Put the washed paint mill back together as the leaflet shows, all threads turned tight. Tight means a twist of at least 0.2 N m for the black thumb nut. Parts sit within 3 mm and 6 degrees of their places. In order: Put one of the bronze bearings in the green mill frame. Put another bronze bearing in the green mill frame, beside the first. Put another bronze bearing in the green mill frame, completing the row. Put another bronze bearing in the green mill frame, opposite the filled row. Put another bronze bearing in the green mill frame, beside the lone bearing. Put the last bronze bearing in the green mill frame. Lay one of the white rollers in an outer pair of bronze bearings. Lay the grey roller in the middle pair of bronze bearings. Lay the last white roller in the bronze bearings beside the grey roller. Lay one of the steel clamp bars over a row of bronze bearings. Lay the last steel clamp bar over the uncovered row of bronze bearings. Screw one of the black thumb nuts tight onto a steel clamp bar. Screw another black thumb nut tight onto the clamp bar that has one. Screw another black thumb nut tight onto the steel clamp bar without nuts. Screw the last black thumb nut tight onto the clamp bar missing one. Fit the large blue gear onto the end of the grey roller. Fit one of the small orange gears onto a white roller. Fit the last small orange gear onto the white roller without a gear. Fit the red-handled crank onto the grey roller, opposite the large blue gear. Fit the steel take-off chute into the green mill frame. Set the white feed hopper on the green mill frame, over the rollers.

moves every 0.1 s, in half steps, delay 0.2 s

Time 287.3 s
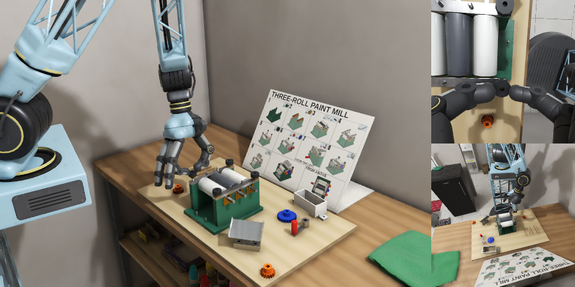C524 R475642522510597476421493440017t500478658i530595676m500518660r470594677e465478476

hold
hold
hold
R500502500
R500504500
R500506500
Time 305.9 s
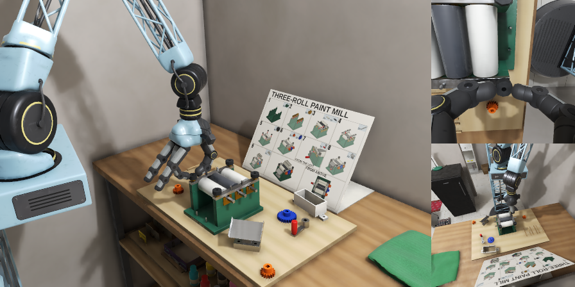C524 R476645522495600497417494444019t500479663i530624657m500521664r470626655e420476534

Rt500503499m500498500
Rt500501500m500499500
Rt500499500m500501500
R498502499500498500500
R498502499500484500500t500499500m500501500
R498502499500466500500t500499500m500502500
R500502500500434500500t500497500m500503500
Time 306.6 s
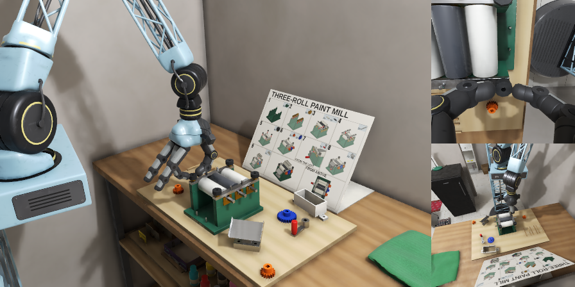C524 R475645522495600496420494440022t500477663i530624657m500522664r470626655e420476533

R499500502500406500500t500494499m500505499
R500500500500396500500t500494497m500502498r500499501
R500500500502394501500t500498496m500500497
R497500500502394501500t500501496m500498497
R498498499500394500500r500499501
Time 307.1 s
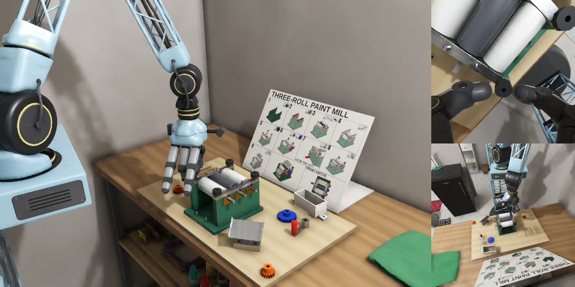C524 R475645522498600494481494402030t500472661i530624657m500526663r470626656e423473527

R498498499500394500500t500502499m500499499
R500500500500394500500
R501500498502396501500
R500498500502396501500
R498498499500394500500
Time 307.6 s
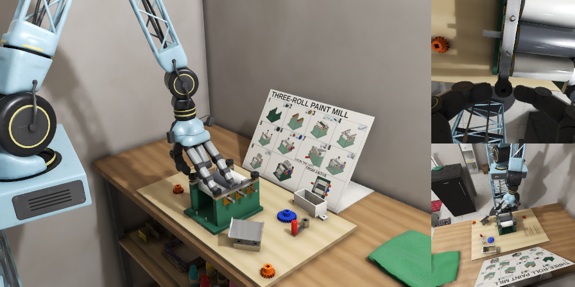C524 R475645522504600496580495441027t500474658i530624657m500524660r470625657e431469512

R498500499500394500500
R500500500502394501500
R501500498502396501500
R501500498502396501500
R501500498502394501500
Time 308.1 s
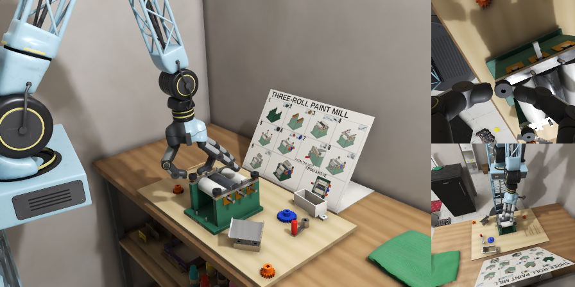C524 R475645522505600501596495528026t500474658i530624657m500524660r470625657e437467502

R501500498500394500500
R501500498500396500500
R500500500500396503500
R501500498500394503500
R502500497502394501500
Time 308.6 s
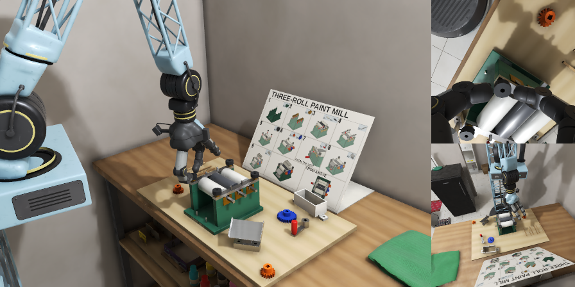C524 R475645522502600504527496596026t500474658i530624657m500524660r470625657e446468489

R500500500500394500500
R500502500500396500500
R500502500502396501500
R502500501502394501500
R502500501500398500500
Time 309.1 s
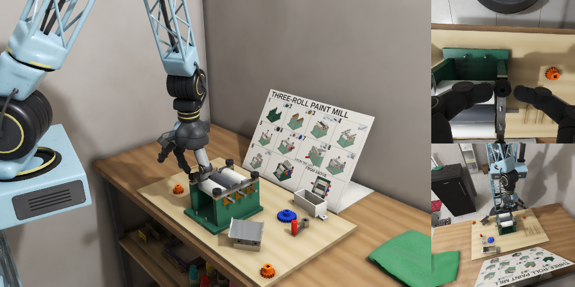C524 R475645522496600503425495566026t500474658i530624657m500524660r470625657e458473471

R502502501500416500500
R500500500500440500500
R498500499500470500500
R499500502500492500500
hold
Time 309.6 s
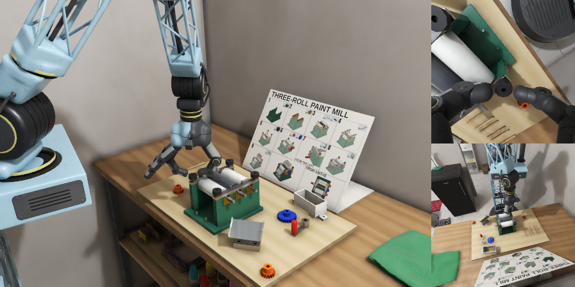C524 R475645522495600500400495505026t500474658i530624657m500524660r470625657e465477463

hold
R500500497500500500500t500502502m500498501r500501499
hold
Rt500502502
Rt500502502m500498501r500501499
Rt500502502
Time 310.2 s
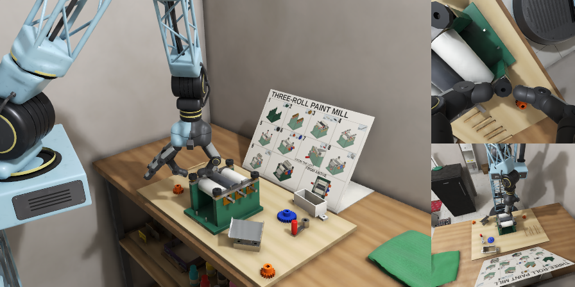C524 R475645522495600500400495504023t500476660i530624657m500522661r470626656e465477462

Rt500503502m500498501
hold
Rt500502502m500498501
Rt500503501
hold
Rt500504500m500498501
Rt500505499
R497502500500502500500
R497504500500516500500
R497504500500534500500
R497502500500564500500
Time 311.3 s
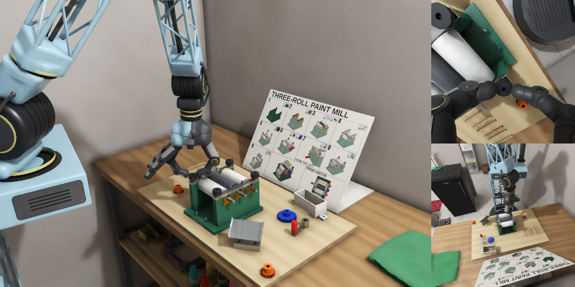C524 R476645522495600500400495504019t500479664i530624657m500521664r470626655e465477462

R497502500500592500500
R497504500500604500500
R497504500500606500500
R497502500500608500500
R496502502500608500500t500501499
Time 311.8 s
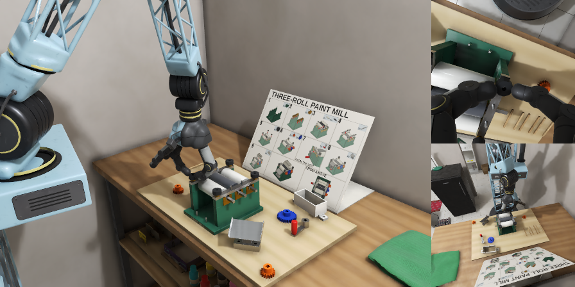C524 R476645522496600503430495572019t500479664i530624657m500522664r470626655e456472473

R496502502500610500500
R496502502500610500500
R498502503500610500500t500503499m500498500
R499502502500608500500t500505498
R499502502500606500500t500506498
